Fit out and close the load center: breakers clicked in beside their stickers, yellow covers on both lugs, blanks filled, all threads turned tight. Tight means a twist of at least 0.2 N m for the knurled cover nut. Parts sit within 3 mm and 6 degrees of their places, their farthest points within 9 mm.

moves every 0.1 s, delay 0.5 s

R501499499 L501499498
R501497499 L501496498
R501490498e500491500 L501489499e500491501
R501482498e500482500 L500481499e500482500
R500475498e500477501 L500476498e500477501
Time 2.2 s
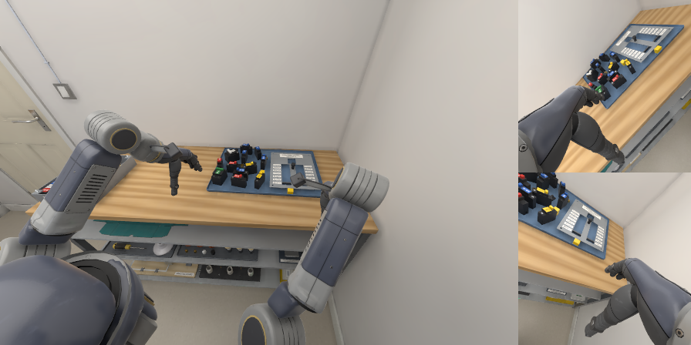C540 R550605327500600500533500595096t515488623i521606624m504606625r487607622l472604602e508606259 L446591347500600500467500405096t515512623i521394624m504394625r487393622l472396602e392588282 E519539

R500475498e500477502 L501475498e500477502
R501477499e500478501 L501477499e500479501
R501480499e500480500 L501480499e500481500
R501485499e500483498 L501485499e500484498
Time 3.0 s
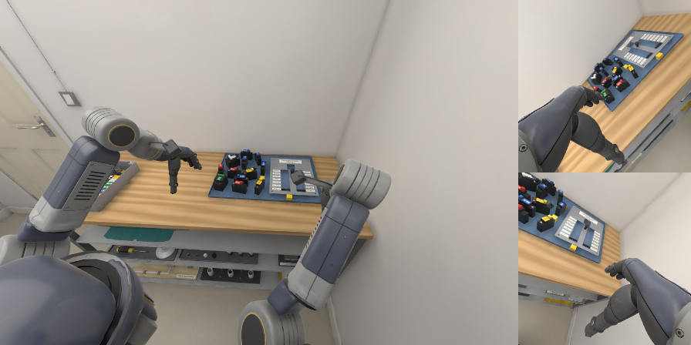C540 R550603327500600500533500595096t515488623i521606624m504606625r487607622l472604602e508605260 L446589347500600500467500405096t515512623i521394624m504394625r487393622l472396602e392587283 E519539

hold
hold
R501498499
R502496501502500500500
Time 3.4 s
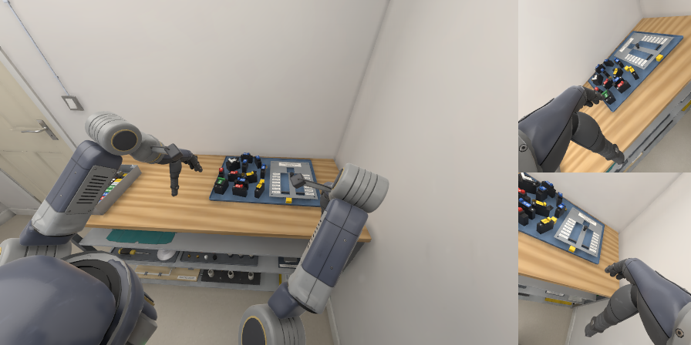C540 R550605327500600500533500595096t515488623i521606624m504606625r487607622l472604602e508606259 L446591347500600500467500405096t515512623i521394624m504394625r487393622l472396602e392589282 E519539

R504493503503499500500e505501505
R507490505504499499500e509502508
R509487507506498498500e511503509
R511484509507498498500e513503511
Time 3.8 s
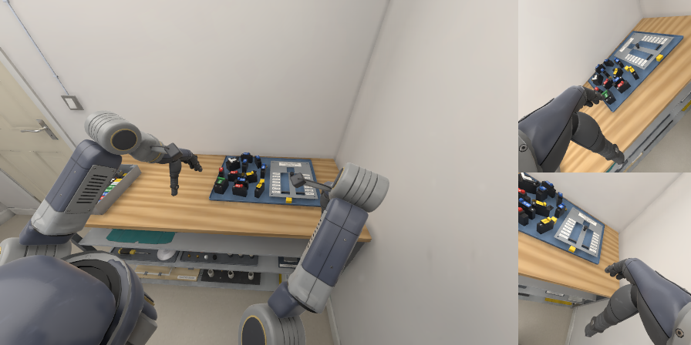C540 R550605327500600500533500595096t515488623i521606624m504606625r487607622l472604602e508606259 L446591347500600500467500405096t515512623i521394624m504394625r487393622l472396602e392588282 E519539

R513480510508497497500e516502514
R514477511509497497500e520503515
R516475512510496496500e523504515
R517474512511495494500e526504515
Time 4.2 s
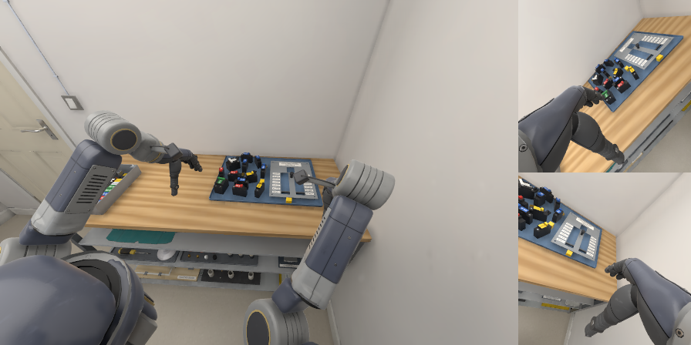C540 R552601330502600506531494595096t515488623i521606624m504606625r487607622l472604602e512606262 L446591347500600500467500405096t515512623i521394624m504394625r487393622l472396602e392588282 E519539

R517473511511495493500e529505515
R517472509510494492500e533505515
R516472508510493491500e537504513
R516474507509492490500e539505511
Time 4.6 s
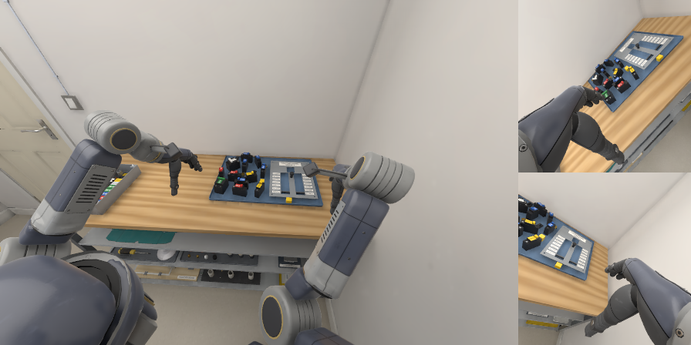C540 R558591336506598519526480595096t515488623i521606624m504606625r487607622l472604602e520607269 L446591347500600500467500405096t515512623i521394624m504394625r487393622l472396602e392588282 E519539

R515478505508492489500e542505508
R513482503507491487500e544506505
R512486502505490487500e545505502
R511491501503489487500e547504499
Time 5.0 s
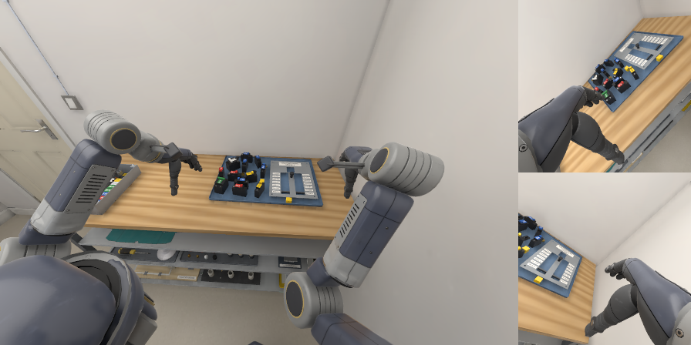C540 R566579342515592535513463592096t515488623i521606624m504606625r487607622l472604602e534609275 L446591347500600500467500405096t515512623i521394624m504394625r487393622l472396602e392588282 E519539

R510498500501489487500e549504494
R509505498498489487500e548504490
R508511496496489487500e546503487
R508518493494488488500e545504482
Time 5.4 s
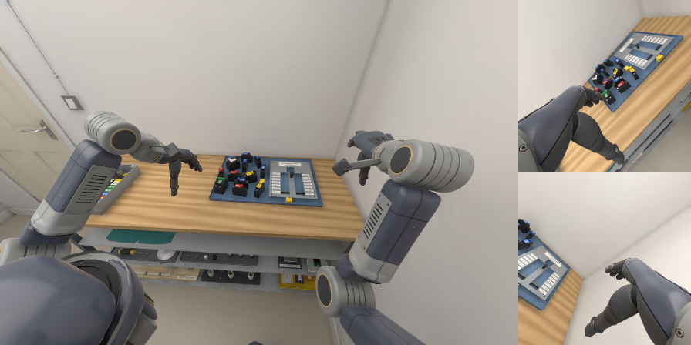C540 R572570345527584546493454588096t515488623i521606624m504606625r487607622l472604602e553611278 L446591347500600500467500405096t515512623i521394624m504394625r487393622l472396602e392588282 E519539

R509525491492488490500e543504478
R509530489490489492500e541503475
R510534486489489494500e538502472
R512537484488490497500e535502470
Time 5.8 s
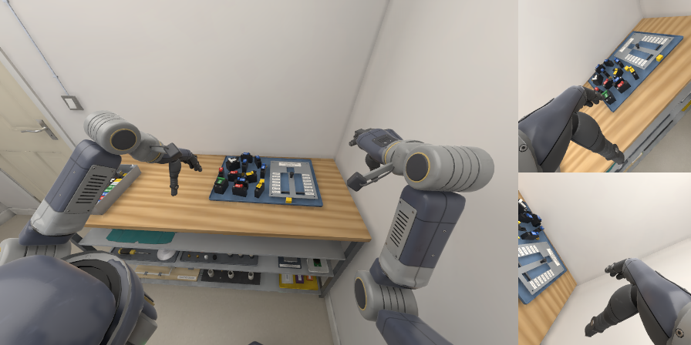C540 R576572345536579550469460586096t515488623i521606624m504606625r487607622l472604602e574613274 L446591347500600500467500405096t515512623i521394624m504394625r487393622l472396602e392588282 E519539

R514538484488492500500e532501469
R516539484487494502500e529499468
R517538482487496504500e526498468
R517537480488497506500e522498467
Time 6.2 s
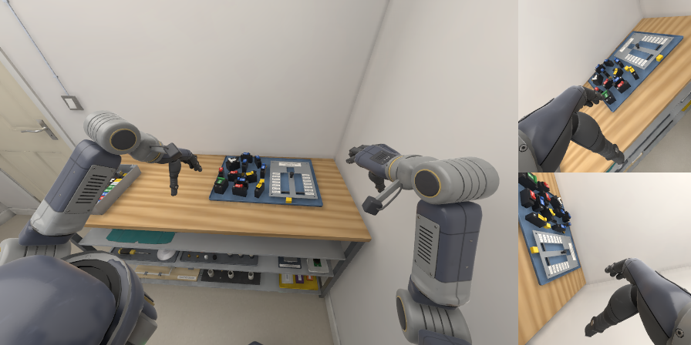C540 R579585340538581545450478584096t515488623i521606624m504606625r487607622l472604602e592614263 L446591347500600500467500405096t515512623i521394624m504394625r487393622l472396602e392589282 E519539

R516536479489499508500e518499468
R501501497500500500500
hold
hold
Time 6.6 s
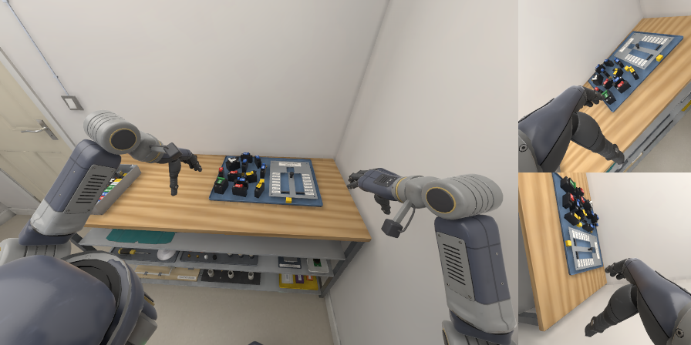C540 R585603333533589532442492581096t515488623i521606624m504606625r487607622l472604602e604614249 L446591347500600500467500405096t515512623i521394624m504394625r487393622l472396602e392588282 E519539

hold
hold
R504506494491500510500t500507501i500493501m500493500r500493500l500495503 L508508499500505500500t500493501i500507501m500508500r500508500l500505503
R509514488482500519500t500512501i500488501m500488500r500488500l500491505 L516517498500511500500t500489501i500512501m500512500r500512500l500509505
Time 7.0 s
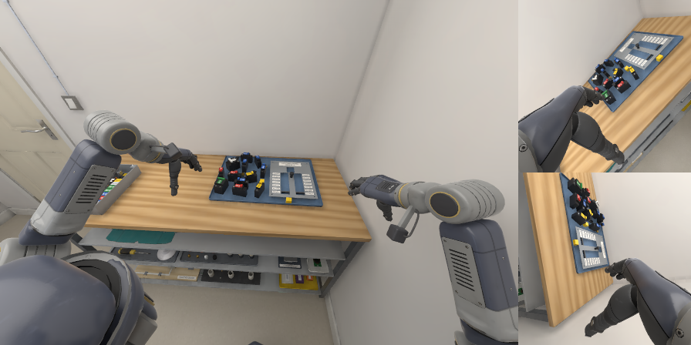C540 R585603333533589532442493581096t515488623i521606624m504606625r487607622l472604602e604615249 L446591347500600500467500405096t515512623i521394624m504394625r487393622l472396602e392588282 E519539

R513523482479501523500t500512501i500487501m500488500r500488500 L525527499501517500500t500488501i500513501m500512500r500512500
R516530476480502522500t500513500i500488500m500488500r500488500l501490504 L532534499501522500500t500487500i500512500m500512500r500512500l501510504
R516534470487502514500t500512500i500489500m500488500r500488500l501490503 L536538497501524500500t500488500i500511500m500512500r500512500l501510503e513523501
R513535468496502505500t500512500i500489500m500488500r500488500l500491502 L535539498500524500500t500488500i500511500m500512500r500512500l500509502
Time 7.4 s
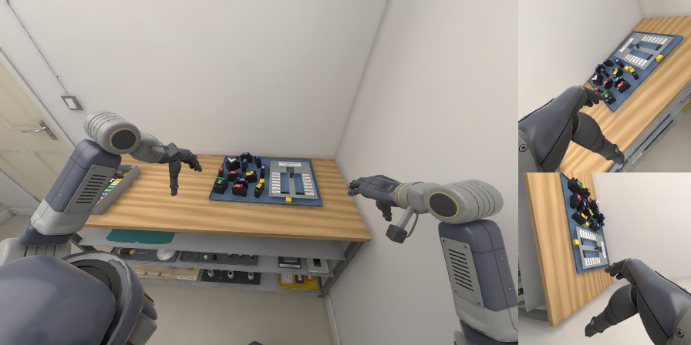C540 R586605332528592527442494582096t515489623i521604625m504605625r488605622l472604603e605614249 L447592347500600499465500406096t515511623i521396625m504395625r488395622l472396603e393589282 E519539

R511535469500502500500t500508500i500497500m500498500r500494500l500494501 L533539498500524500500t500484500m500504500r500506500l500506501
R510533472500502499500t502528496i500487499m500493499r500496500l500496500 L533539499501525500500t500498500i500502500m500502500l500503500
R507525478t500505500i500496500m500498500 L533538500501524500500t501488498i500507499m500505499r500502500l500503500
R505517485t502526494i500484497m500488498 L531536500500522500500t500503500i500501500m500503500l500502500
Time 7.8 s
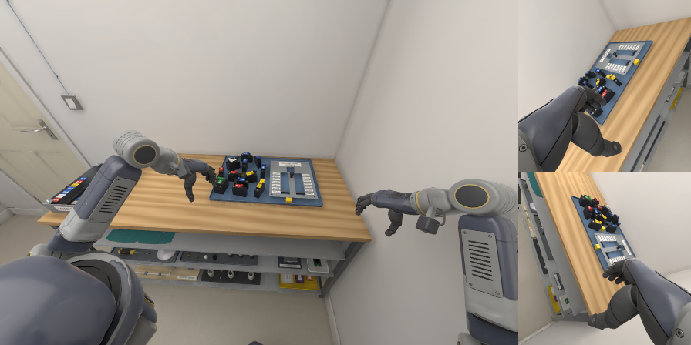C540 R590617321500600500445500584068t515506624i521587626m504589625r488589622l473591608e604617245 L460607347500600500438500421068t515495624i521413626m504411625r488411622l473409608e397599282 E519539

R503508492t499487501i500505500m500500501 L524528499500518500500r500501500
Rm500501500 L517519499500512499500i500497500
L509508498500506499500
Rm500502500 L504501498501502500500
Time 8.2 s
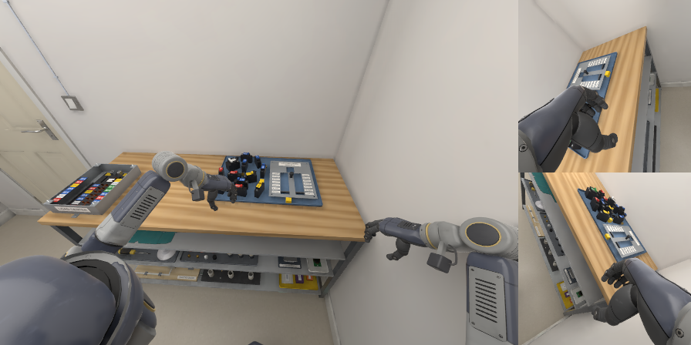C540 R595631310500600500447500585037t516526623i521576625m504581625r488582622l473584609e596628232 L475624347500600500414500449051t515484624i521420625m504418625r488418622l473416609e404608286 E519539

Lt500501500
L500499499
R501500501500502500500 L501499500500499500500e499497502
R499501507500506500500 L507500507500494500500e502496507
